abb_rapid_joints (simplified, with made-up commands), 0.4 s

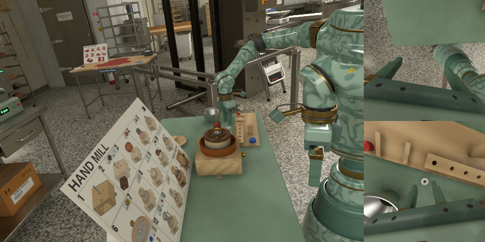R joints 87 57 -111 98 -120 75 4, 448 -330 41, 0 0 -100, -32 95 0, 36. L joints 116 79 -110 133 127 -106 64, 334 331 219, 0 0 -100, -39 -92 0, 108. Torso joints 377. Base. Camera 582 825 598, 8 -91 -41, -99 -2 -14
T_ROB_R: MoveAbsJ [87.3,56.6,-110.6,97.7,-119.7,75.3,4.0], v10, fine, tool0;
T_ROB_R: g_MoveTo 35.6;
T_ROB_L: MoveAbsJ [116.2,78.8,-110.4,132.6,126.6,-106.2,63.9], v10, fine, tool0;
T_ROB_L: g_MoveTo 108.1;
Set_torso [377.0];
Set_base [0.0,0.0,0.0];

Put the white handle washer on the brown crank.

T_ROB_R: MoveAbsJ [84.4,55.5,-110.6,96.3,-120.8,72.3,5.2], v60, fine, tool0;
Set_base [-0.1,0.2,0.0];
